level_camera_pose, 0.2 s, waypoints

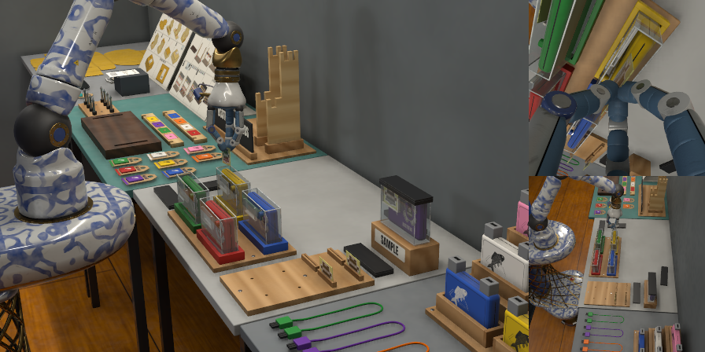R -113 605 1821, -6 98 -18, 92 12 37, 0, tips 0 -7 147, 6 5 147, -6 5 146. Base. Camera 780, -1 35 94, 100 4 0
R472651705494598482592512537000t500500500i500500500m500500500 B500500500

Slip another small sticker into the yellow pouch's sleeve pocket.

R470654707493598482592513537000t500511493i488491492m512492492
